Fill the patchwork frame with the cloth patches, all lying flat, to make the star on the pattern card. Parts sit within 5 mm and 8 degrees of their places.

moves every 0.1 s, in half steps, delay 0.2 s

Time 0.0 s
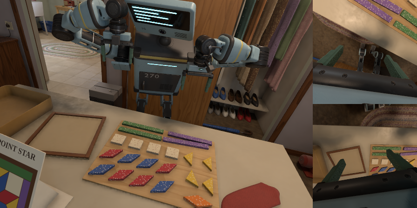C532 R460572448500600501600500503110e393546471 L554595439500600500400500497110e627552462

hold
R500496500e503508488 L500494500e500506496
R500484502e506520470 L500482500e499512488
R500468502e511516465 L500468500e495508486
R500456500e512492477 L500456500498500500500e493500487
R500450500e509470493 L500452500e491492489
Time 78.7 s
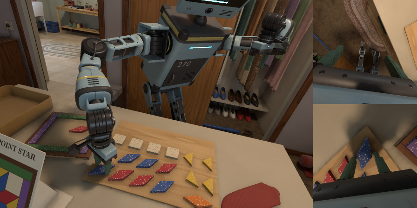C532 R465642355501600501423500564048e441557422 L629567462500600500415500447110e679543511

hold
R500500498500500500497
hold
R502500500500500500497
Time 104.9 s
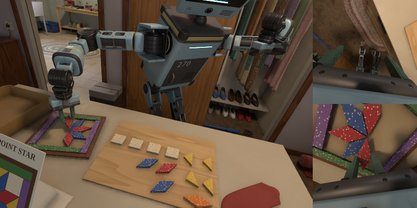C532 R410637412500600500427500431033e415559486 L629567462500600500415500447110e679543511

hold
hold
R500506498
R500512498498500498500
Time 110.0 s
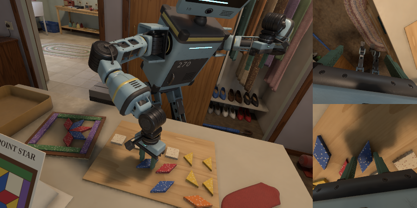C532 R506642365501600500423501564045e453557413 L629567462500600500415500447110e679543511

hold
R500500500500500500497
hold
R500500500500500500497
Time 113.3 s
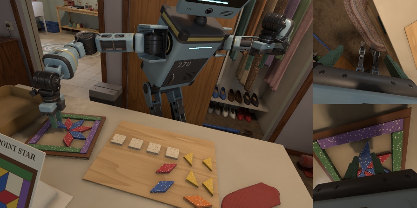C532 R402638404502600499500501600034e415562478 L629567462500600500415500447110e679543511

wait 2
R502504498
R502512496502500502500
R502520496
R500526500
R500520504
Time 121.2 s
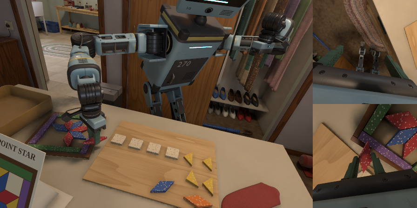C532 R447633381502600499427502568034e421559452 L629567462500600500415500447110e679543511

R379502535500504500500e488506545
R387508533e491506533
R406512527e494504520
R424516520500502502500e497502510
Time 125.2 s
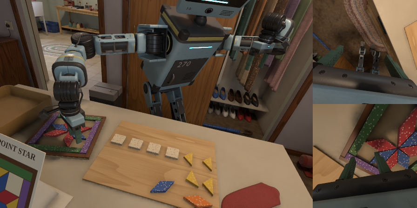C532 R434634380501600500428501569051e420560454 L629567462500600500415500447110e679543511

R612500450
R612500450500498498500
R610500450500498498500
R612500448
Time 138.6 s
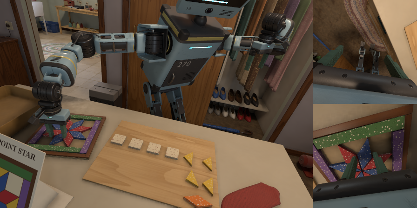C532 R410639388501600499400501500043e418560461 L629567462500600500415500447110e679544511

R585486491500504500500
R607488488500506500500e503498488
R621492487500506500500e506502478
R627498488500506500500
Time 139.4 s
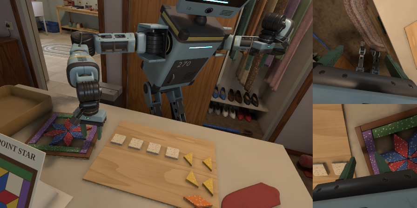C532 R450634385501600499400501506051e420558455 L629567462500600500415500447110e679543511

R629500488500506500500
R629500488500506500500
R629500488500506498500
R631500488500506498500
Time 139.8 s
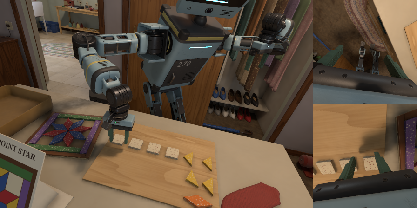C532 R478634382500600500401500510051e427556440 L629567462500600500415500447110e679543511

R629500488500506500500e577490418
R629498488500506500500e586486420
R629498488500506498500
R627502490500506498500
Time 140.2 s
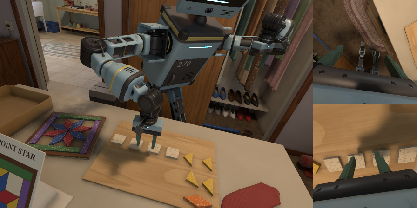C532 R506633380500600500401500515051e441556422 L629567462500600500415500447110e679543511

R625504490500504500500
R617508491500504500500
R599512492500504500500e589502465
R575516494500504498500
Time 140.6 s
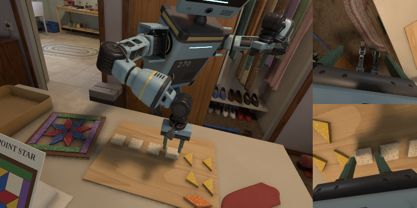C532 R533634378500600500402500519051e462555408 L629567462500600500415500447110e679543511

R550514496
R528512498
R512506499
hold
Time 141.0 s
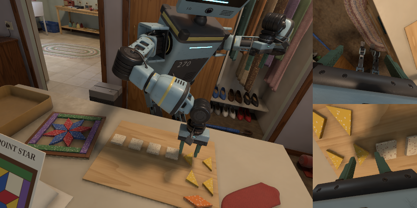C532 R547637377501600501402500521051e478556402 L629567462500600500415500447110e679543511

hold
R496514498500502502500
R496528498500502502497
R498524500
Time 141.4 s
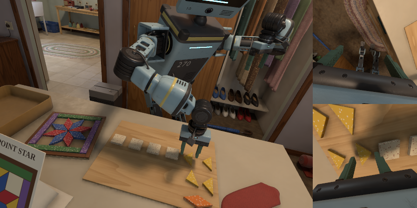C532 R548638377501600500402501521051e479557402 L629567462500600500415500447110e679543511

R500510500500500500497
R500504500
hold
hold
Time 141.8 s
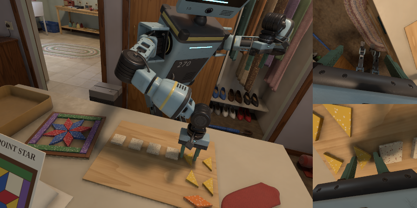C532 R548642377500600500402500522045e480558402 L629567462500600500415500447110e679543511

R500500500500500500497
R500500500500500500496
hold
R500500500500500500497
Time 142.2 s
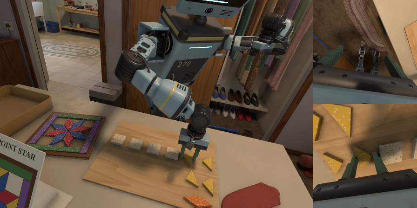C532 R548642377500600500402500522041e480559402 L629567462500600500415500447110e679543511

hold
R500500500500500500497
hold
hold
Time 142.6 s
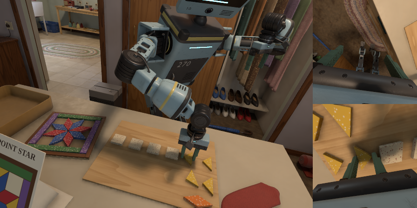C532 R548642377500600500402500522037e480559402 L629567462500600500415500447110e679543511

R500500500
R500500500500500500497
R500500500500500500496
hold
hold
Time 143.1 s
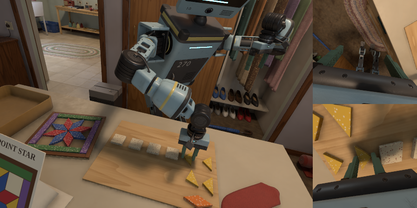C532 R548642377500600500402500522033e480559402 L629567462500600500415500447110e679543511

R500482500
R496466502
R478466504500498500500
R451474510
R421478516500496500500
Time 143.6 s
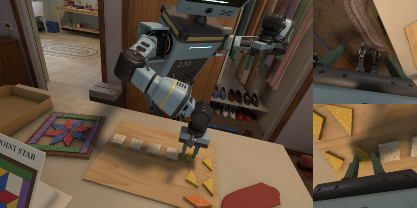C532 R548638377500600500402500522033e479557402 L629567462500600500415500447110e679543511

R400478520500494500500
R390488524500494500500e400490546
R384496525500494500500e399492556
R382500525502494500500
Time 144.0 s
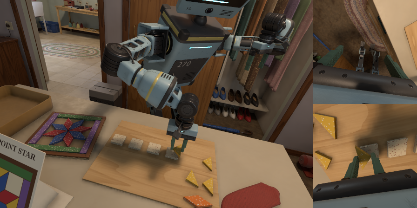C532 R532633380500600500402500519033e464555407 L629567462500600500415500447110e679544511

R382500523502492500500
R380502525500492500500
R382500525500494500500
R382500527500494502500
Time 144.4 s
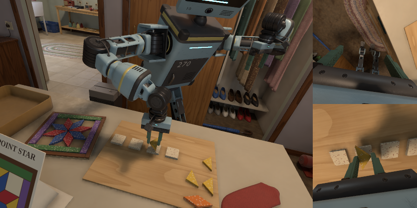C532 R507633385501600501401500514033e442555421 L629567462500600500415500447110e679544511

R382500525500494502500
R380502525502494500500
R380500527502494500500e457510593
R382500525500494502500e461510591
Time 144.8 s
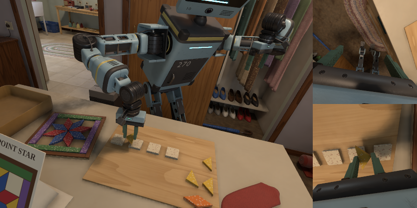C532 R482633390501600500400501509033e426557440 L629567462500600500415500447110e679544511

R384500525500494502500e471508584
R388504525500494500500e480506573
R394508524500494500500e485504565
R410514519500494500500e490502549
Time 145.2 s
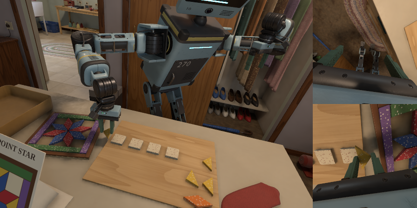C532 R457633395501600500400501505033e418559460 L629567462500600500415500447110e679543511

R431516515e496504528
R455516511502498502500
R475510506
R488504503
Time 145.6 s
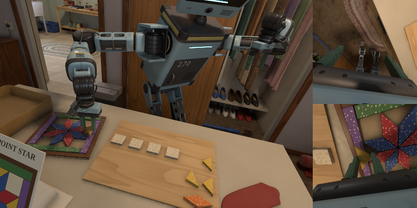C532 R437636399502600500400502501033e416560471 L629567462500600500415500447110e679543511

hold
hold
hold
hold
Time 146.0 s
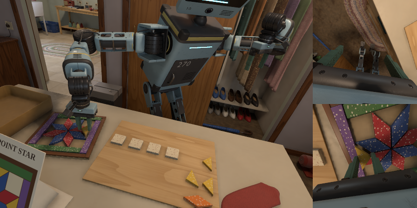C532 R434637400501600501400501500033e416559472 L629567462500600500415500447110e679543511

R502506498498498500500
R502512498
R502518498
R500518498
R498512500
R496506502
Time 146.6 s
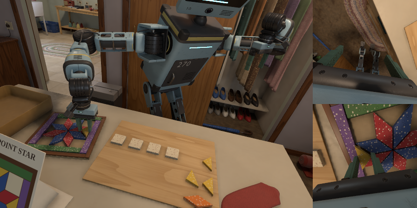C532 R434639400501600500400501499033e416560471 L629567462500600500415500447110e679543511

hold
R498502500
hold
hold
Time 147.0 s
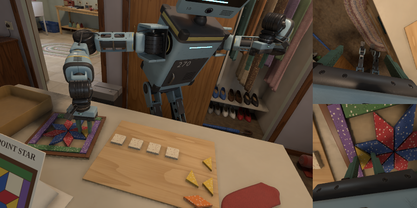C532 R434641400501600500400501499033e416560471 L629567462500600500415500447110e679543511

R500498500500500498509
hold
R500500500
hold
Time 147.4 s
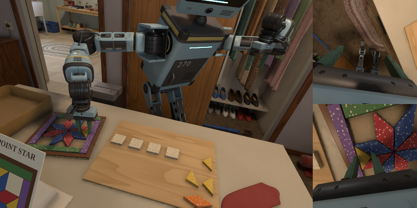C532 R434641400501600500400501499040e416560471 L629567462500600500415500447110e679543511

hold
hold
R500482500
R504466498500500500509
R525470490e500500496
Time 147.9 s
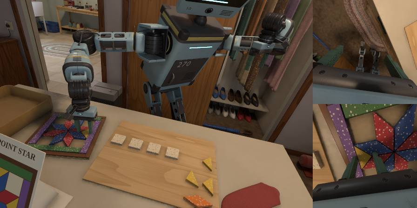C532 R434641400502600500400502500042e416560471 L629567462500600500415500447110e679543511

R550482478500498500500e504502474
R577486464500496502500e510502447
R598488455500496502500e516496427
R612492450500496500500e525494414
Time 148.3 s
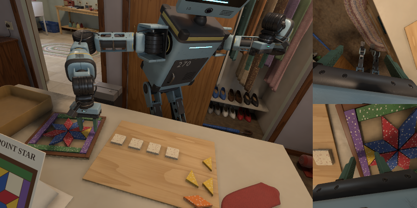C532 R441635397502600500400502499051e416559469 L629567462500600500415500447110e679543511

R616496451500494498500e533492406
R618500451500494500500e542492401
R618500449500494500500
R620500449500494500500
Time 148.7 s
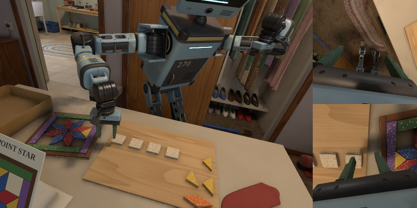C532 R464633387501600500400501495051e421558451 L629567462500600500415500447110e679544511

R616498449500494498500
R616500449500494498500
R618500449500496500500e587490412
R620500449498496500500e597488417
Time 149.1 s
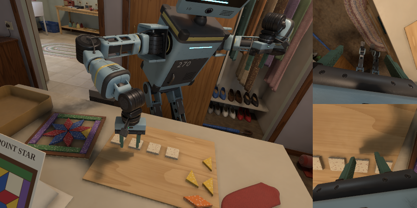C532 R490633376501600500400501491051e434556430 L629567462500600500415500447110e679544511

R618500449498494500500e600490427
R614500451500494500500e605496436
R614498451500494500500
R612502452500494500500
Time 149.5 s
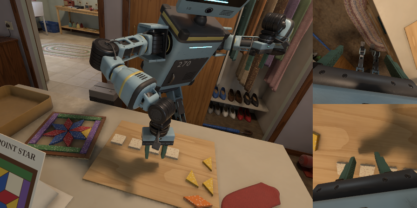C532 R515633365500600500401500487051e454554412 L629567462500600500415500447110e679543511

R606510456
R587514463500496500500
R568518471
R544516479498498500500
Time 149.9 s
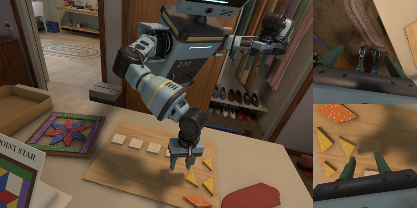C532 R538634355500600501401500484051e478555402 L629567462500600500415500447110e679543511

R525512488
hold
R502502500
hold
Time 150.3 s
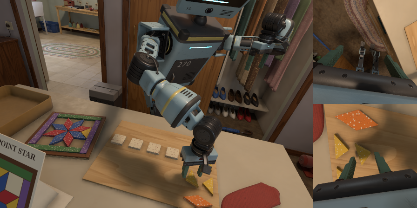C532 R547637352500600501402500482051e491559400 L629567462500600500415500447110e679543511

hold
R498514498500498500500
R498528498500498498497
R498526498
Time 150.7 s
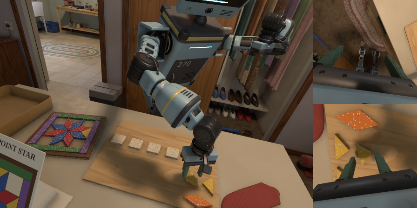C532 R547637352500600500402500482051e492559400 L629567462500600500415500447110e679543511

R500512498500500500497
hold
hold
R498500500500500500497
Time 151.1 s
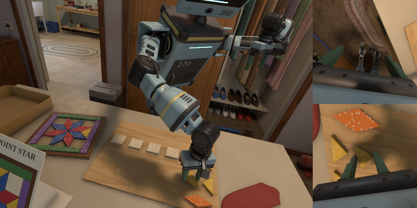C532 R547642351501600501402501481045e492561400 L629567462500600500415500447110e679543511

hold
R500500500500500500497
hold
R500500500500500500497
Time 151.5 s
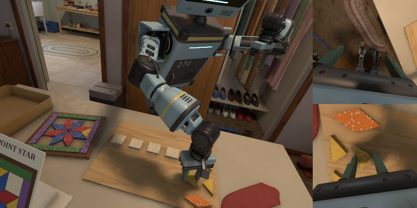C532 R547642351501600501402501481039e493562400 L629567462500600500415500447110e679543511

R500500500
hold
R500500500500500500497
hold
hold
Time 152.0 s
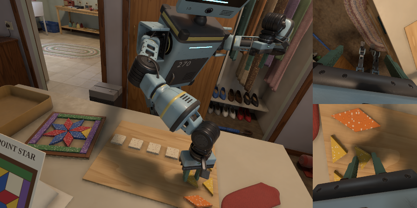C532 R547642351501600501402501481035e493562400 L629567462500600500415500447110e679543511

R500482500
R496466502500502500500
R475464506500510500497
R449474512500520500509
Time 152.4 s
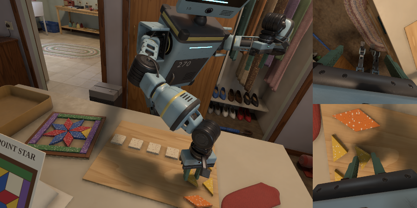C532 R547639351500600500402501481034e492561400 L629567462500600500415500447110e679544511

R418478518500530500497
R396480522500538498496e398476524
R382488527500544498509
R379496529500546500497
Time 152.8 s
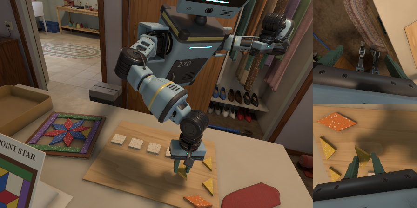C532 R534634354500600500400500498033e480556402 L629567462500600500415500447110e679544511

R377500529500546500500
R378498527500548500500
R376500526500548500496
R375502528502546500509
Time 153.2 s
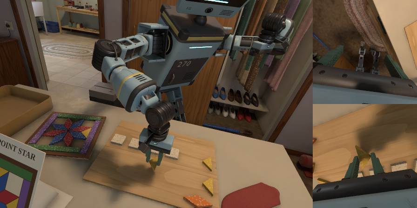C532 R508632360501600499405502532031e457554411 L629567462500600500415500447110e679543511

R375500528502546500509
R377500529500546500500
R377500529500548500500
R377502529500548500500
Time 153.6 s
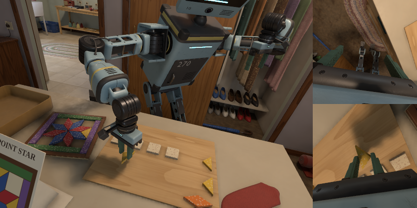C532 R481633366502600499422502563032e439555424 L629567462500600500415500447110e679543511

R375500528500546502500e457510569
R375500528500546502500e463514567
R375500528500548500500
R377502529500546500500
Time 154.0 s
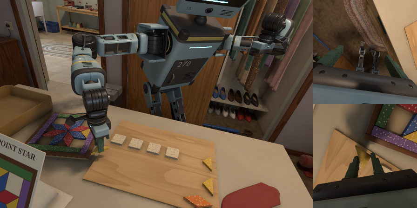C532 R455633372501600499449502586032e427557440 L629567462500600500415500447110e679544511

R381506529500544500500
R390508526500542500500
R408512523500536500500e492506525
R429516517500528500500e497508516
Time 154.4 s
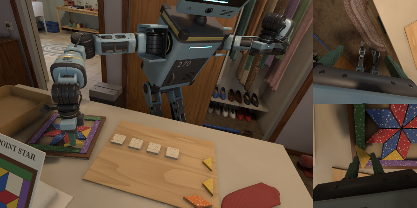C532 R429634377501600499481502598032e421558452 L629567462500600500415500447110e679543511

R451514510500518502500e498504504
R471510506500510502500e500502502
R488506503
hold
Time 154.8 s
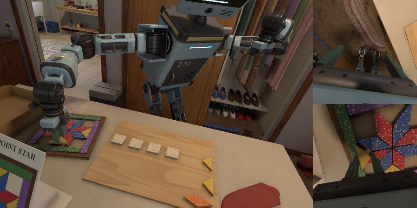C532 R415637380501600498499502600032e420559455 L629567462500600500415500447110e679543511

hold
hold
R504504498502500498500
R506506498
R506506496
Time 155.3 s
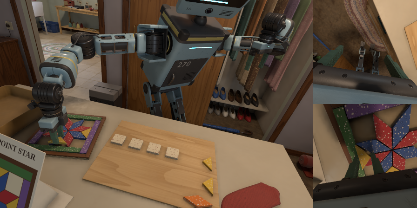C532 R414637380501600499500501600032e420560455 L629567462500600500415500447110e679544511

R504504498
R502504500502500500500
R500506500
R500510500
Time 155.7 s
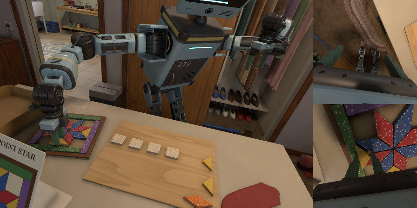C532 R415638380502600499500501600032e420560454 L629567462500600500415500447110e679544511

R498514502
R500510504
R500506506
hold
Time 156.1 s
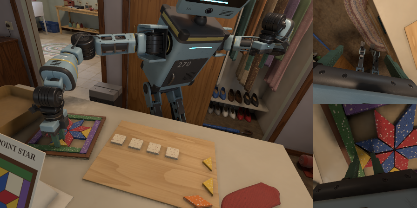C532 R415640380502600500500500600032e420559453 L629567462500600500415500447110e679544511

hold
hold
R500500500500500500511
hold
hold
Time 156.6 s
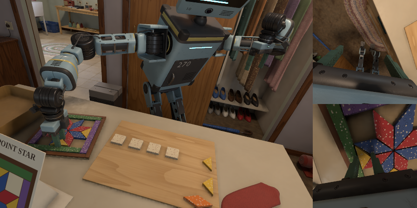C532 R415641381501600500500500600032e420559453 L629567462500600500415500447110e679544511

hold
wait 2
R500482500
R504468500500498500508
R526470498500494500500
